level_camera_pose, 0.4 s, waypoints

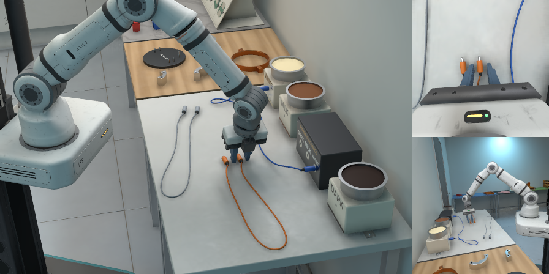R 63 1058 1563, -11 94 32, 96 1 28, 28. Base. Camera 1074, -2 54 84, 100 3 0
R516764641489594532596501528028 B500500500

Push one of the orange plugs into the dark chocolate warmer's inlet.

R516764641489594532596501528000
